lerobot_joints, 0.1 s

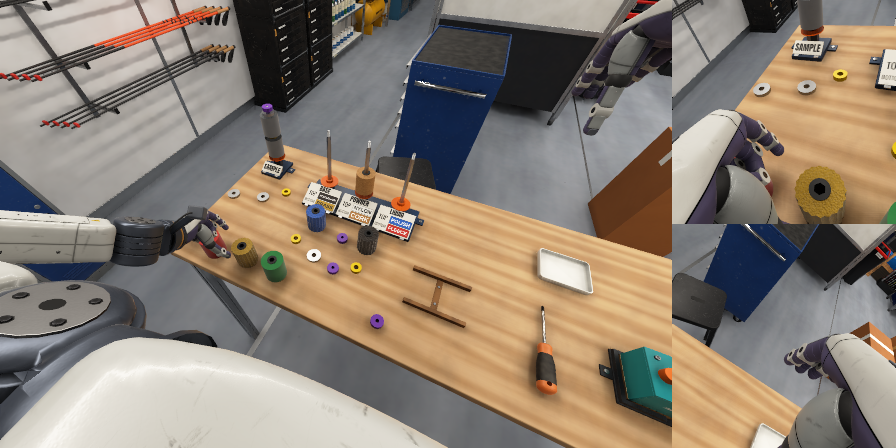R joints 99 32 -66 91 -113 98 -127, 610 -134 455, 0 0 -100, 100 0 0, 96, tips 15 -12 123, 21 106 124, 4 106 125, -13 107 122, -28 104 102. L joints 51 108 -97 132 3 -33 132, 353 446 109, 27 -30 -91, -74 -67 0, 49, tips 15 -3 124, 15 -90 125, 6 -43 74, -10 -40 66, -22 -39 60. Torso joints 819. Base. Head 25 51. Camera 119 33 645, 57 27 -78, 43 -90 0
{"right_j1.pos": 99.4, "right_j2.pos": 32.3, "right_j3.pos": -66.3, "right_j4.pos": 91.4, "right_j5.pos": -113.2, "right_j6.pos": 98.0, "right_j7.pos": -127.3, "right_grip.pos": 100, "right_thumb_x.pos": 14.9, "right_thumb_y.pos": -12.0, "right_thumb_z.pos": 123.1, "right_index_x.pos": 21.1, "right_index_y.pos": 105.6, "right_index_z.pos": 124.2, "right_middle_x.pos": 3.9, "right_middle_y.pos": 106.3, "right_middle_z.pos": 125.3, "right_ring_x.pos": -12.6, "right_ring_y.pos": 106.7, "right_ring_z.pos": 121.6, "right_little_x.pos": -28.2, "right_little_y.pos": 104.4, "right_little_z.pos": 102.2, "left_j1.pos": 50.9, "left_j2.pos": 108.4, "left_j3.pos": -97.0, "left_j4.pos": 131.9, "left_j5.pos": 2.8, "left_j6.pos": -33.1, "left_j7.pos": 131.8, "left_grip.pos": 51, "left_thumb_x.pos": 15.4, "left_thumb_y.pos": -3.0, "left_thumb_z.pos": 124.5, "left_index_x.pos": 14.7, "left_index_y.pos": -89.9, "left_index_z.pos": 125.5, "left_middle_x.pos": 6.4, "left_middle_y.pos": -43.3, "left_middle_z.pos": 74.0, "left_ring_x.pos": -9.9, "left_ring_y.pos": -40.3, "left_ring_z.pos": 65.8, "left_little_x.pos": -21.5, "left_little_y.pos": -39.3, "left_little_z.pos": 59.8, "t1.pos": 819.5, "forward.pos": 0.0, "left.pos": 0.0, "turn_left.pos": 0.0, "pan.pos": 25.3, "tilt.pos": 50.9}

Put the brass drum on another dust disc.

{"right_j1.pos": 99.4, "right_j2.pos": 32.2, "right_j3.pos": -66.4, "right_j4.pos": 91.2, "right_j5.pos": -113.2, "right_j6.pos": 97.9, "right_j7.pos": -127.4, "right_grip.pos": 100, "right_thumb_x.pos": 14.9, "right_thumb_y.pos": -12.0, "right_thumb_z.pos": 123.1, "right_index_x.pos": 21.1, "right_index_y.pos": 105.6, "right_index_z.pos": 124.2, "right_middle_x.pos": 3.9, "right_middle_y.pos": 106.3, "right_middle_z.pos": 125.3, "right_ring_x.pos": -12.6, "right_ring_y.pos": 106.7, "right_ring_z.pos": 121.6, "right_little_x.pos": -28.2, "right_little_y.pos": 104.3, "right_little_z.pos": 102.2, "left_j1.pos": 51.1, "left_j2.pos": 107.2, "left_j3.pos": -97.6, "left_j4.pos": 131.4, "left_j5.pos": 2.1, "left_j6.pos": -33.9, "left_j7.pos": 132.4, "left_grip.pos": 51, "left_thumb_x.pos": 15.4, "left_thumb_y.pos": -3.3, "left_thumb_z.pos": 124.5, "left_index_x.pos": 14.7, "left_index_y.pos": -89.7, "left_index_z.pos": 125.5, "left_middle_x.pos": 6.4, "left_middle_y.pos": -43.4, "left_middle_z.pos": 73.7, "left_ring_x.pos": -10.0, "left_ring_y.pos": -40.4, "left_ring_z.pos": 65.9, "left_little_x.pos": -21.3, "left_little_y.pos": -39.3, "left_little_z.pos": 59.8, "t1.pos": 819.4, "forward.pos": 0.0, "left.pos": 0.0, "turn_left.pos": 0.0, "pan.pos": 25.3, "tilt.pos": 50.9}
